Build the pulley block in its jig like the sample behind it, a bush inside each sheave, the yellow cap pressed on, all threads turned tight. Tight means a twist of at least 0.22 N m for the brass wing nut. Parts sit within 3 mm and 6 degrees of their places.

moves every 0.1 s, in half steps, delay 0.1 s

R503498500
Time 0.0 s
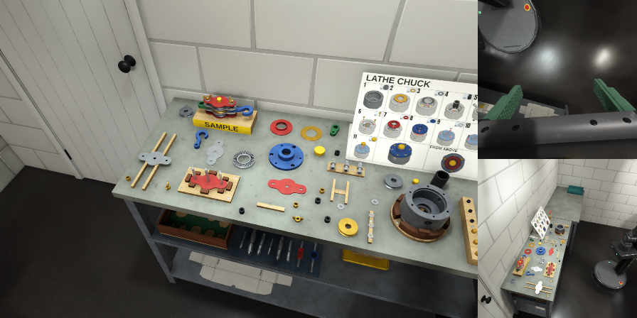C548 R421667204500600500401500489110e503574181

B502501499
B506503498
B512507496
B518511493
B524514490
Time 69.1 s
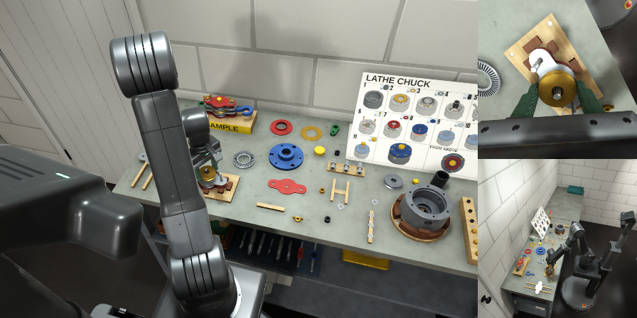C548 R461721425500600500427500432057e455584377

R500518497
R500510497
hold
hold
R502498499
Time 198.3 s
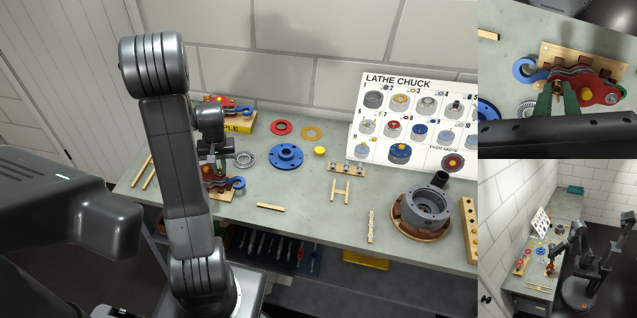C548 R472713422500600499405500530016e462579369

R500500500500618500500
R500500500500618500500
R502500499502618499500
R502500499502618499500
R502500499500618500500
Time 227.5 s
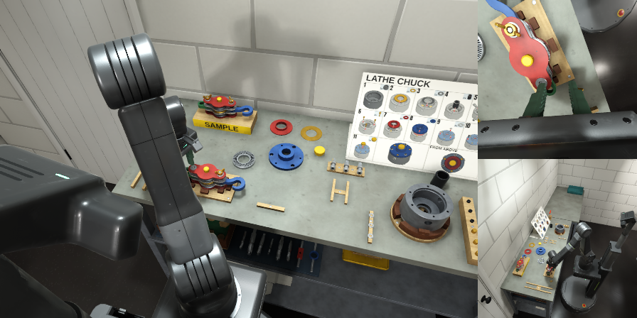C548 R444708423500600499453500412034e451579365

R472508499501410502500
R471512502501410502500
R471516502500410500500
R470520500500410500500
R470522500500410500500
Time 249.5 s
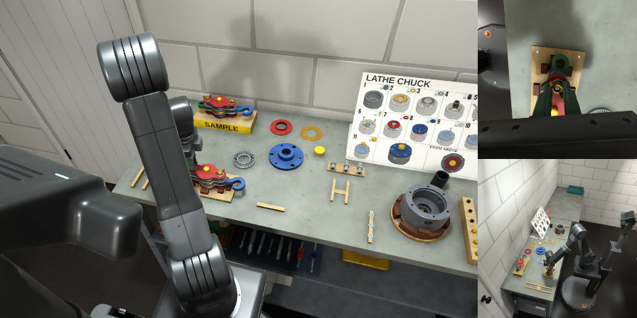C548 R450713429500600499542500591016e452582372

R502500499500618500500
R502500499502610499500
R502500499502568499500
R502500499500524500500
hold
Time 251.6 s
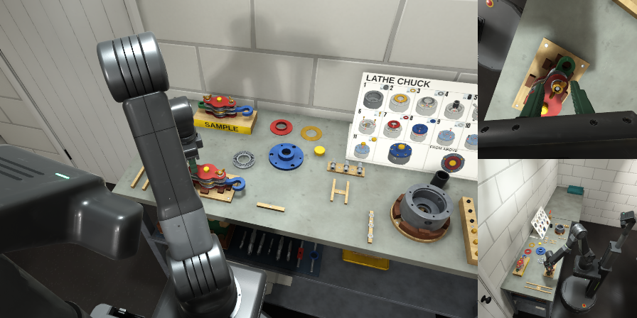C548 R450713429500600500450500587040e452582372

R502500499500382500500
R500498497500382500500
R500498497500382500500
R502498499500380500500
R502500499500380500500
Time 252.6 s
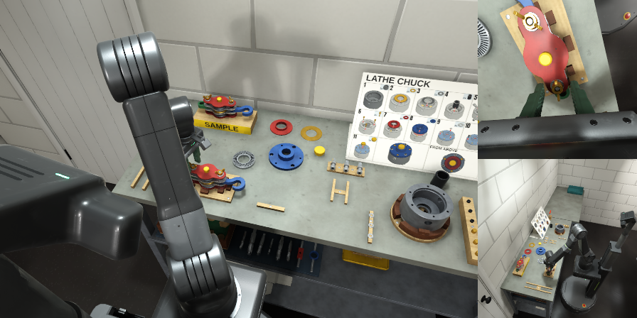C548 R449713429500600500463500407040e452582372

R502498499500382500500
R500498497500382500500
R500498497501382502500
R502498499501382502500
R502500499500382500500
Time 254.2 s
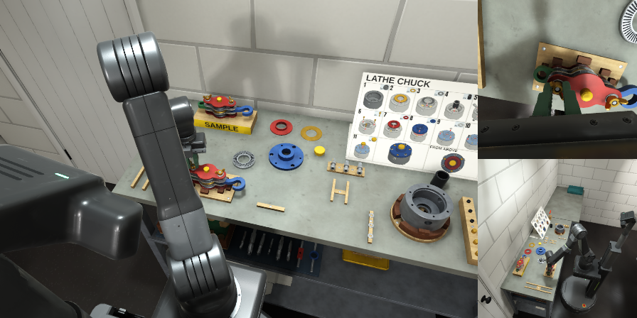C548 R450713429500600500599500488016e452582372

R502498499500616500500
R502498499500618500500
R502498499500618500500
R502498499500618500500
R502498499500618500500
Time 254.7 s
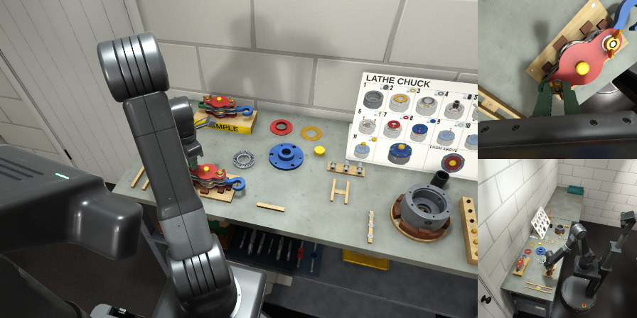C548 R450714429500600500534500406016e452582372

R502498499500618500500
R502498499500620500500
R502498499500620500500
R502498499500618500500
R502498499500618500500
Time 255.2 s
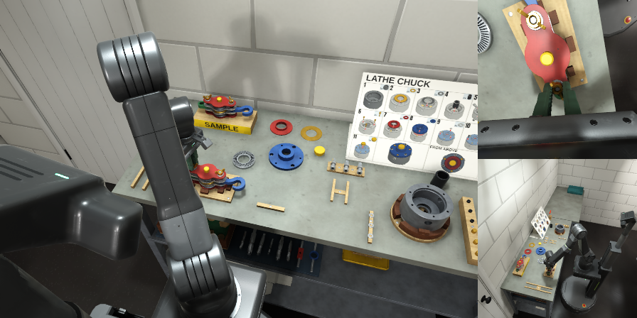C548 R450714429500600500423500437016e452582372

R502498499500618500500
R502498499500618500500
R502498499500618500500
R502498499500620500500
R502500499500620500500
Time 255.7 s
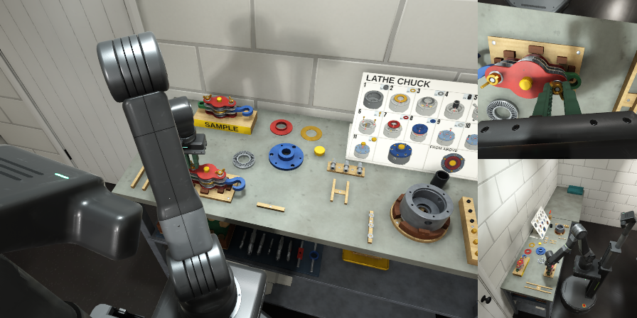C548 R450714429500600500409500542016e452582372

R502500499500618500500
R502500499500618500500
R502500499500618500500
R502500499500618500500
R502500499500620500500
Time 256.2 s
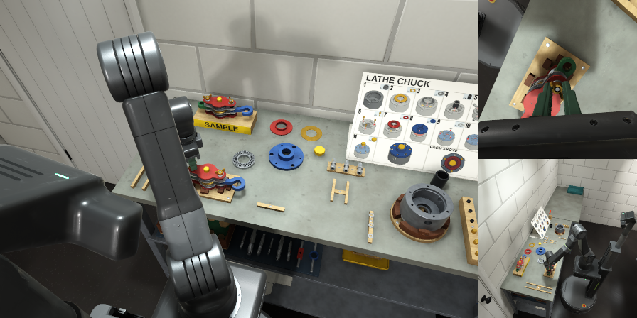C548 R449714429500600500487500599016e452582373

R502500499500620500500
R502500499500618500500
R502500499500618500500
R502500499500592500500
R502498499500544500500
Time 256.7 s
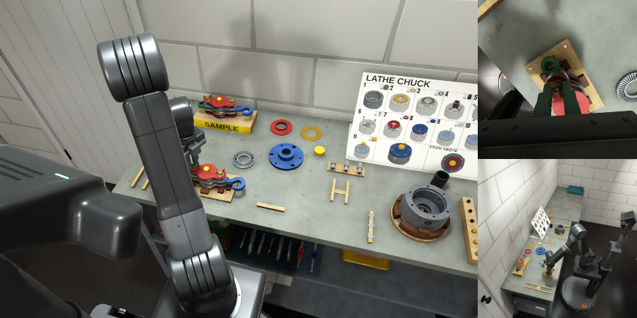C548 R450714429500600500582500557016e452582373

hold
hold
R502498499500500500524
hold
hold
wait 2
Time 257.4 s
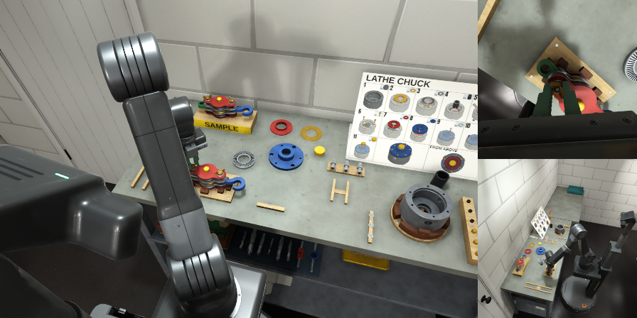C548 R450714429500600500588500547034e452582373

R500500497
R500500497500492500500
R500500497500450500500
R502498499500406500500
R502498499500386500500
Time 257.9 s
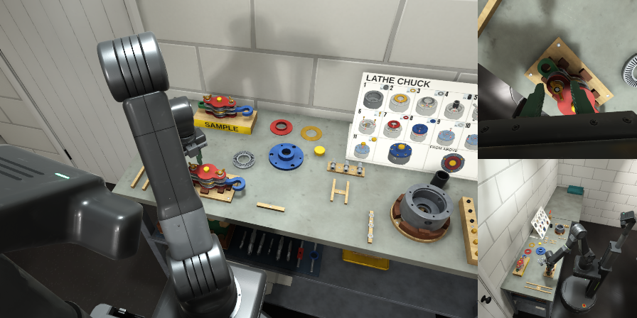C548 R450714429500600499573500568040e452582373

R502498499501382502500
R500500497501382502500
R500500497500382500500
R500498497500382500500
R502498499500382500500
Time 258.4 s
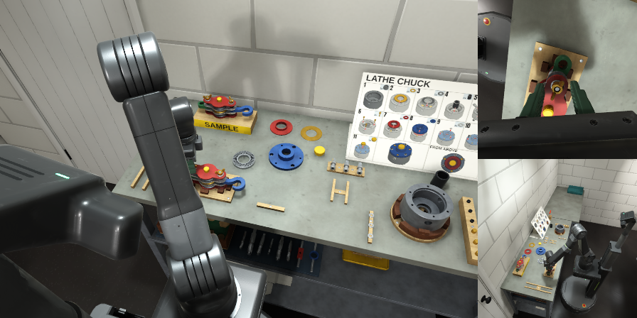C548 R450714429500600500471500596040e452582372

R502498499500382500500
R502500499500382500500
R500500497500382500500
R500500497500390500468
R502498499500430500500
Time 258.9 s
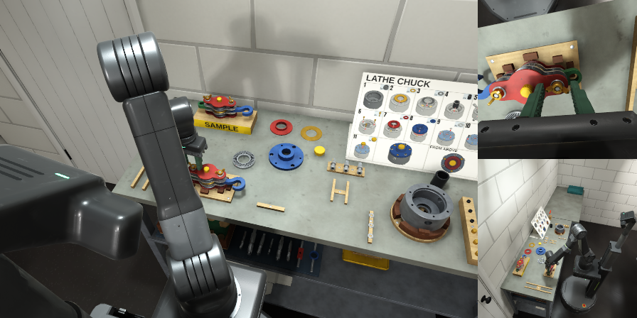C548 R450714429500600500400500507040e452582372

R502498499
hold
hold
hold
hold
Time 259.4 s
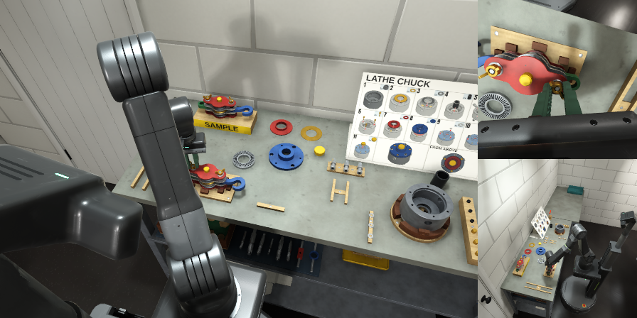C548 R450714429500600500400500496016e452582372

hold
R502500499500506500500
R502500499500542500500
R502500499500580500500
R500500497500598500500
R500500497500596500500
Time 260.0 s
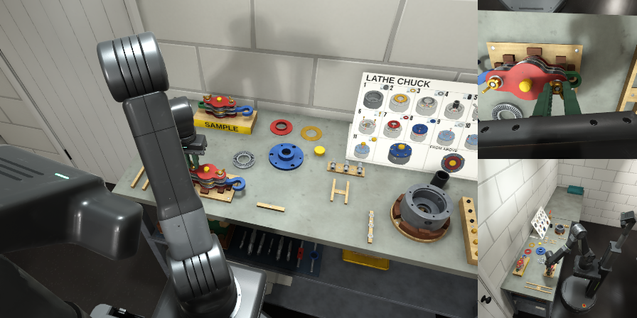C548 R450714429500600500407500536016e452582372

R500500497500580500500
R502500499500562500500
R502500499500552500500
R500500497500552500500
R500500497500552500500
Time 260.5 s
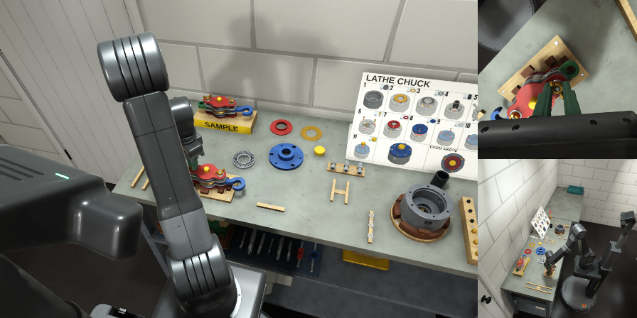C548 R450714429500600500447500585016e452582373

R502500499500548500500
R502500499500530500500
R502500499500512500500
hold
hold
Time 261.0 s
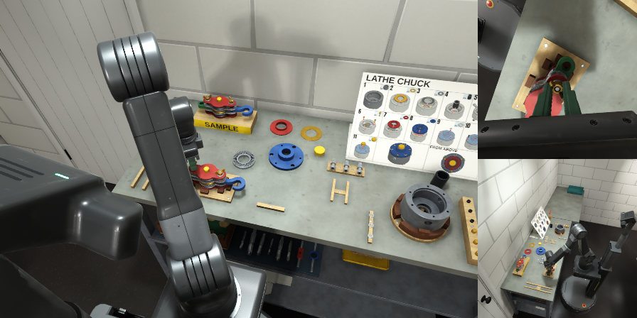C548 R450714429500600500472500596016e452582373

R499500498500522500500
R499500498500538500500
R502500499500528500500
hold
hold
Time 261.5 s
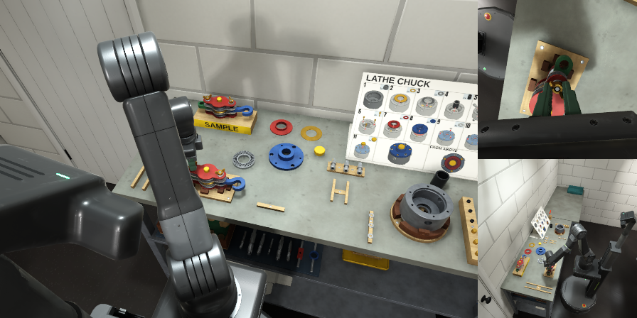C548 R450714429500600499488501599016e452582373

R502500499501504502524
hold
hold
hold
hold
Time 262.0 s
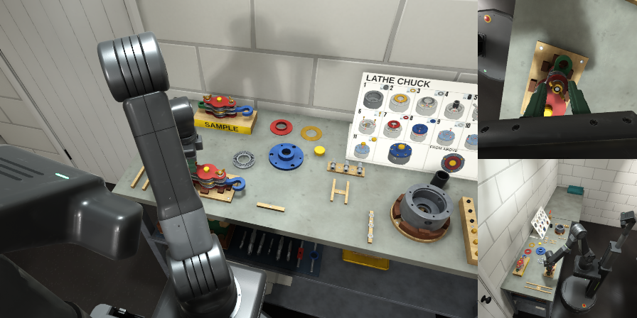C548 R450714429500600500490500599040e452582373

R499498498
R499494498
R500478497
R503458498502500499510
R510436490
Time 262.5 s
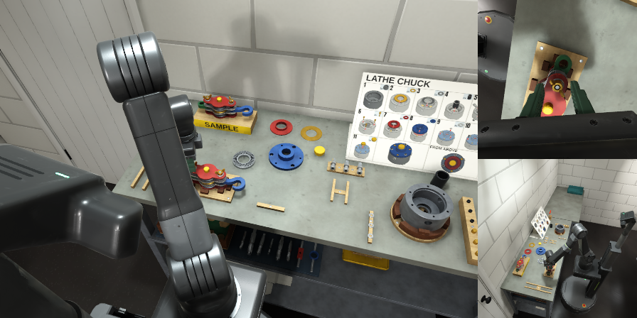C548 R450709429500600500490500600040e453580369

R520426480500500500531
R532430469
R540444463500500500513
R535462466
R525476476
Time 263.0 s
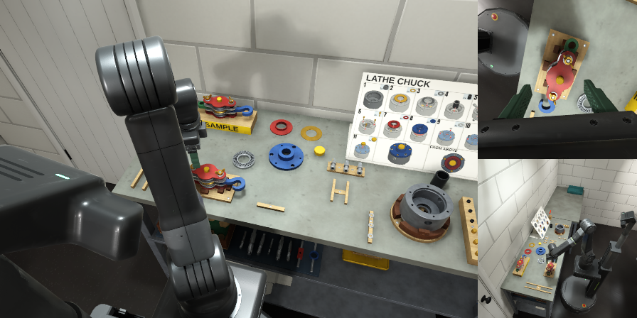C548 R458693421500600501490499600080e460574352

R510488487
hold
hold
hold
R502500499
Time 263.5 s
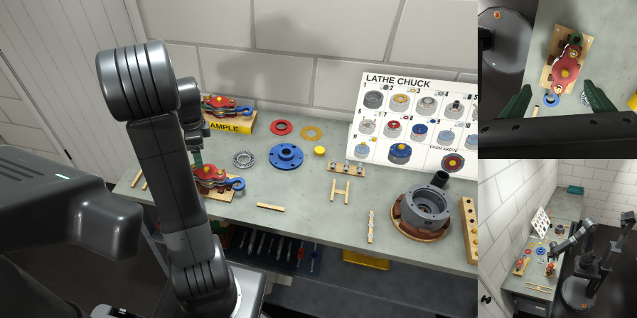C548 R459692420500600500490500600080e461573349

hold
hold
hold
hold
hold
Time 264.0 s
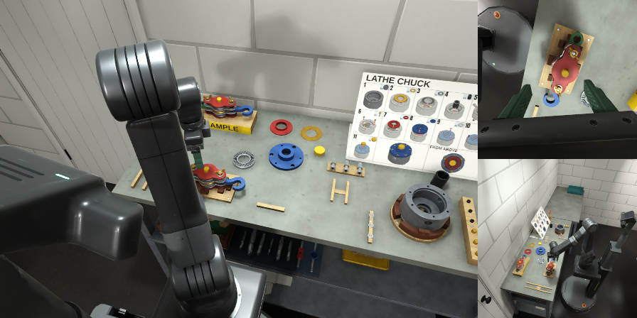C548 R459692420500600500490500600080e461573350

hold
hold
hold
hold
hold
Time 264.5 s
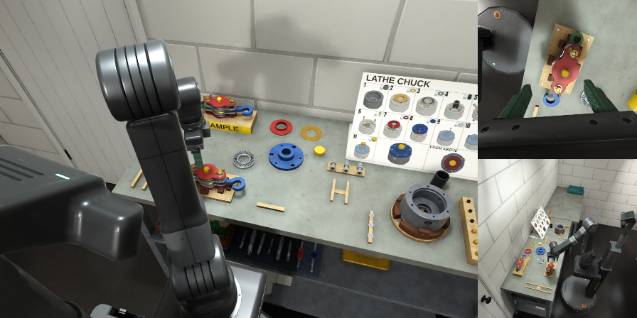C548 R459692420500600500490500600080e461573350

done
